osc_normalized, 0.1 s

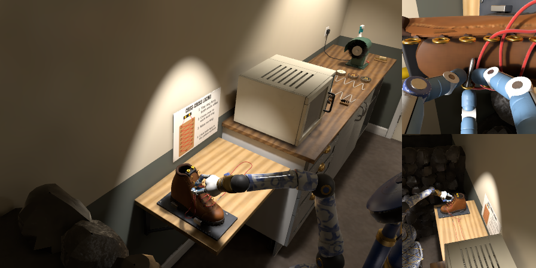R 670 60 977, 82 -13 -56, -40 56 -72, 14, tips 0 -12 147, 10 6 147, -18 11 147. Base. Camera 121 1125 2038, 38 -75 -54, -87 -48 5

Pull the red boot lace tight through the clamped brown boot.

[-0.001, -0.002, -0.003, 0.018, -0.001, 0.009, 0.81, 0.000, 0.000, 0.000, 0.000, 0.000, 0.000, 0.000, 0.000, 0.000, 0.000, 0.000, 0.000]
